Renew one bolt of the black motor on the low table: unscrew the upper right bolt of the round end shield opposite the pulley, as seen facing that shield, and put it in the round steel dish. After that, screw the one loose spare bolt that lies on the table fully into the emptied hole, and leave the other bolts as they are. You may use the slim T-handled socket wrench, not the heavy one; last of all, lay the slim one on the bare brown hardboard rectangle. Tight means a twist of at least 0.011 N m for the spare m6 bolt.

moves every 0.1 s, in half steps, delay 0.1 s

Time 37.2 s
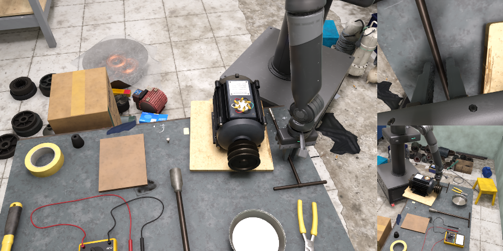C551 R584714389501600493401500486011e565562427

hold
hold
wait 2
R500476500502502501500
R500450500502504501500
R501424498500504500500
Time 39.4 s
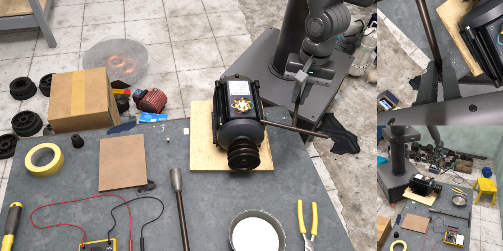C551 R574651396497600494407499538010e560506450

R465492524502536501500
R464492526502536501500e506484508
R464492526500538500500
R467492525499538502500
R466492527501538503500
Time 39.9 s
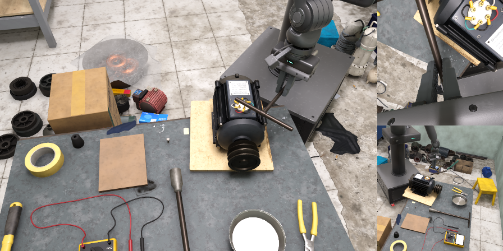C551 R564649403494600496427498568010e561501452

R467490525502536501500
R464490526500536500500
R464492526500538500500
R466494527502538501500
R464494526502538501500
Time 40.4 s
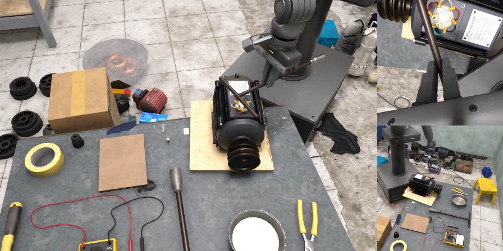C551 R555648410493600499456497590010e560499455

R465494524499538502500
R462494526499538502500
R464496526500536500500
R462498527500536500500
R460498527502538501500
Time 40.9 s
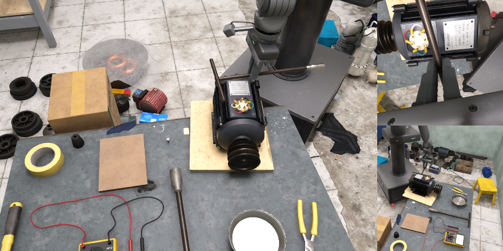C551 R545647417492600503490497599010e558497458

R460500527502538501500
R460502527500538500500e474506517
R459504529500538500500e468508521
R459504529500538500500e468508521
R457504528500538500500e465510524
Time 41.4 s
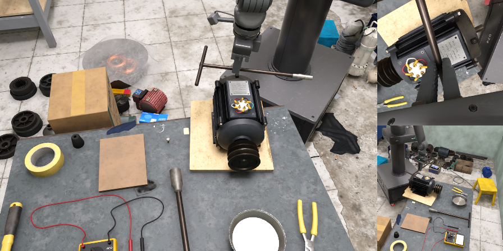C551 R534648425494600506526496596010e551499463

R457506528500538500500e465510522
R457506528500536500500e465512524
R457506528501536498500e463514528
R457506528501538498500e466514527
R457506528500538500500e465514529
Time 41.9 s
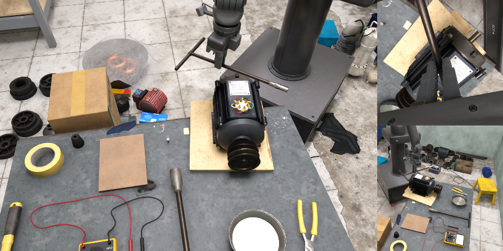C551 R523651432497600508559495581010e542502470

R457506528500538500500e465514531
R457506528500538500500e463516536
R458506526500538500500e466516533
R457506528500538500500e472516527
R458508526500536500500e472518527
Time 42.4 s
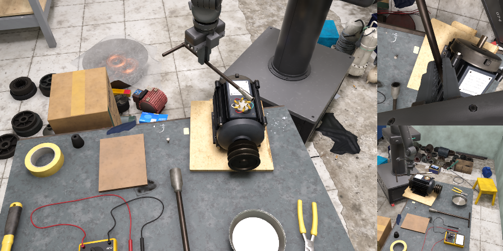C551 R511653440500600509584495554010e533507479

R460518527500536500500e468526527
R465532522500538500500e470534515
R477556520500536500500
R485578514500534500500
R495592509500528500500
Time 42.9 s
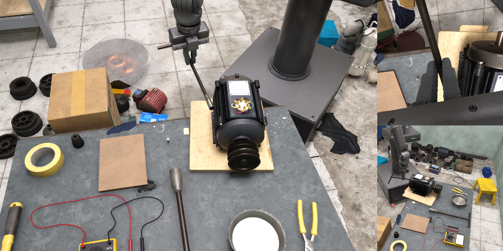C551 R503663446504600509597494522010e525518480

R503596503500522500500
R508596501500520500500
R509594499500518500500
R508582501500512500500
R511568499500508500500
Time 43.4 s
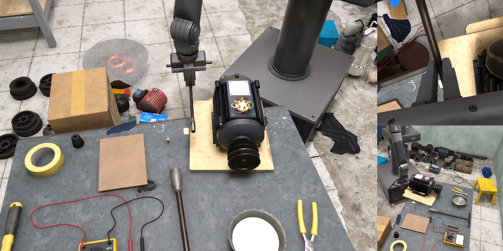C551 R504690447506599508600494502010e521539472

R511558499
R511548499497502501500
R506528500
R502506501500500500500
hold
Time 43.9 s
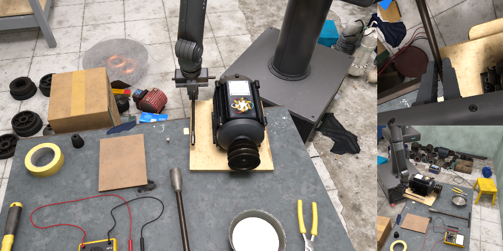C551 R506703447506600507600494499010e520549470

hold
R504514499500502500500
R508528501
R506520500
hold
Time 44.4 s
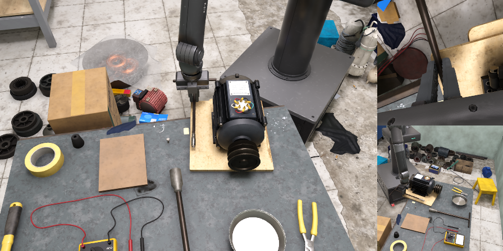C551 R507706447506599508600494498010e520552468

R500498500
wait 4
R500500500
R500502500
R500502500
R501502498
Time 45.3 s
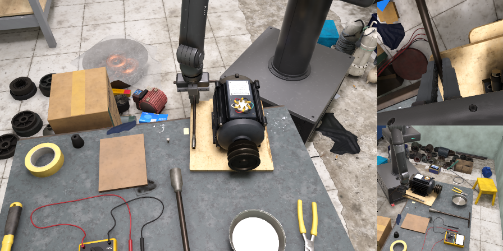C551 R507707447506599508600494498010e520553468

R501502498
R500502500
hold
R500502500
hold
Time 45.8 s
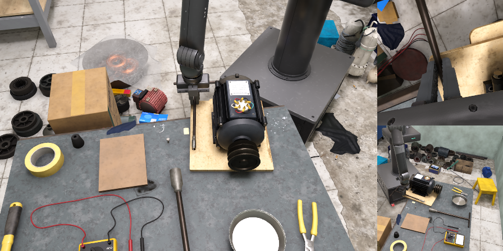C551 R507708447506599508600494498010e520554468

R500502500
R498502499
R500498500
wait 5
R500496500
R500498500500500500514
hold
hold
hold
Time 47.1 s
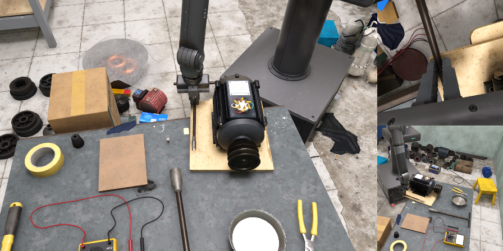C551 R507709447506599508600494498010e520554468

hold
R500498500
hold
hold
hold
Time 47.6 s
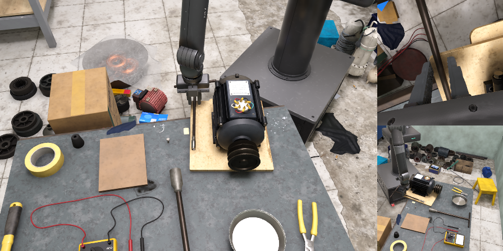C551 R507708447506600508600494498024e520554468

hold
hold
hold
R497478503499496502510
R493452508501488503500
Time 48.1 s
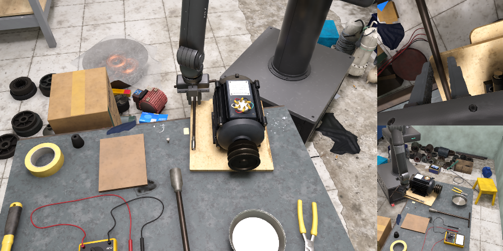C551 R507708447506600508600494498024e521552468

R487432519504470506500
R484424530508452507500
R485432539513436506500
R488448544517424506500
R487462546518416504500
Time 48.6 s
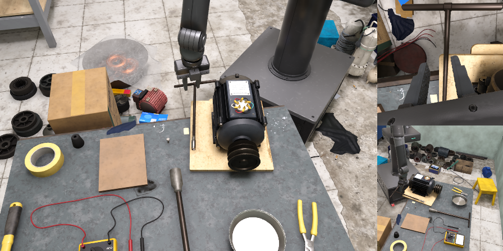C551 R504691454496599515592498538034e526535466

R488468542516412503500
R489474539514410502500
R493480534515412501500
R494486530513420500500
R498490525509430499500e615532380
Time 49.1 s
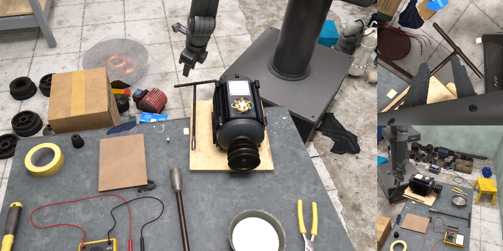C551 R501684465480596518535490593034e540530451

R501490523507432498500e628556378
R496488524508424501500e625578395
R494490525508416501500e610594416
R496490524506410502500
R498492527504408501500
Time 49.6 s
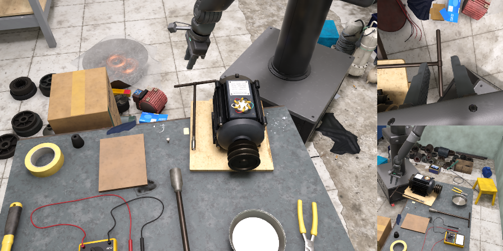C551 R500681472472596507464483592034e569550426

R500496527503408503500
R501500528501410504500e520600492
R503502528498410508500e506604502
R505504529496410511500e490602511
R505504529493410515500e477600524
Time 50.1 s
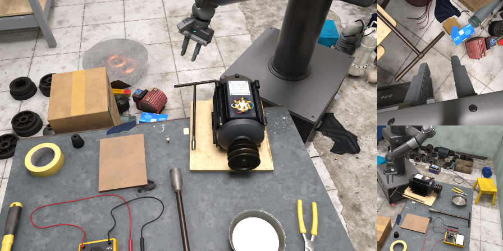C551 R500680479471594483408478534034e574577424

R508506528488410517500e449572534
R508508526485412520500e418538545
R512510523479416525500e393508558
R515514518472418529500e375496573
R518522510462424532500e366496593
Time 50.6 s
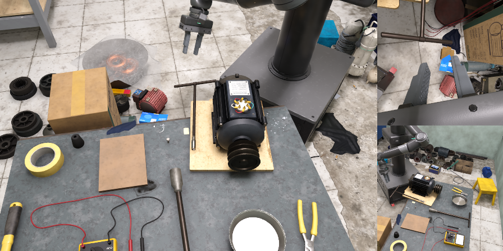C551 R503682486480585451417459462034e552586437

R520530504453430535500e366506614
R519538500444438536500e372522635
R518546497436446536500e386542656
R516554495430454534500e406562673
R514562490429462531500e432578682
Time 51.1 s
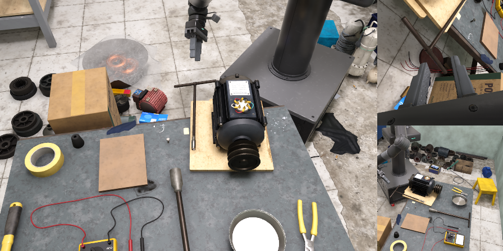C551 R508692486498546411467416458034e522595474

R509562486434470529500e462586673
R504554482446478522500e490580640
R499542479463486515500e506564599
R497528472482494509500e505534556
R497516472495498503500e500508527
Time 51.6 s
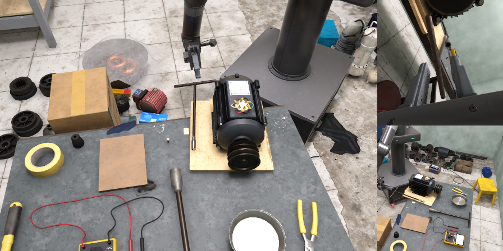C551 R510706481514500401492400499034e519613506

R497506482e497498510
hold
R501500498500500500500
hold
hold
